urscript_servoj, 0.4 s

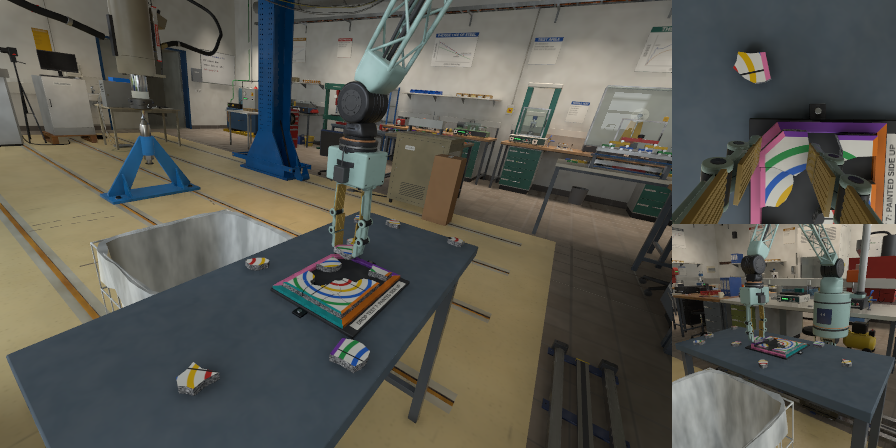R joints 3 49 101 -2 30 94, 821 -45 918, 0 -2 -100, -100 10 0, 58. Torso joints 223. Camera 423 563 1258, 54 -75 -37, -78 -62 9
servoj([0.0511, 0.8568, 1.7661, -0.0308, 0.5215, 1.6437])
rq_move(171)
set_torso([0.223])

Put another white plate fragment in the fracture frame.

servoj([0.0503, 0.8567, 1.7689, 0.0044, 0.5128, 1.5960])
rq_move(185)
